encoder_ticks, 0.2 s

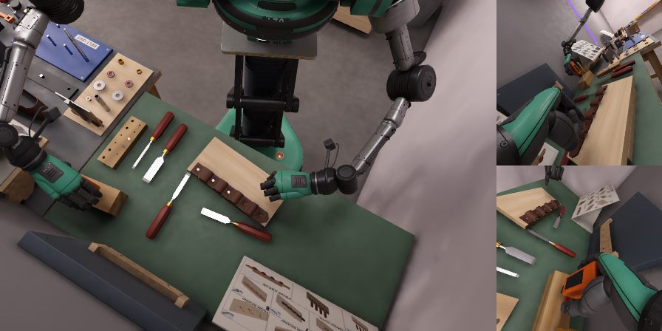R joints 70 76 -78 70 124 -64 -73, 483 -465 975, 1 -1 -100, 57 82 0, 72, tips 23 3 124, 21 90 125, 4 90 126, -13 90 121, -27 92 108. L joints 35 38 -49 91 111 -52 -73, 440 15 928, 3 -50 -86, -6 86 -50, 0, tips 21 -44 81, 18 -48 125, 6 -44 74, -10 -40 66, -22 -39 60. Torso joints 343. Base. Camera 663 -55 1732, -33 2 -94, -5 100 4
2844,2908,1161,2847,3453,1325,1218,72,23,3,124,21,90,125,4,90,126,-13,90,121,-27,92,108,2446,2484,1490,3085,3306,1454,1218,0,21,-44,81,18,-48,125,6,-44,74,-10,-40,66,-22,-39,60,343,0,0,2048

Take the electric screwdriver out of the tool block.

2843,2906,1160,2846,3452,1326,1218,72,22,3,125,21,90,125,4,90,125,-13,89,121,-27,92,109,2447,2483,1490,3084,3306,1454,1218,0,21,-44,81,17,-48,124,6,-44,74,-9,-40,66,-22,-39,60,343,0,0,2048
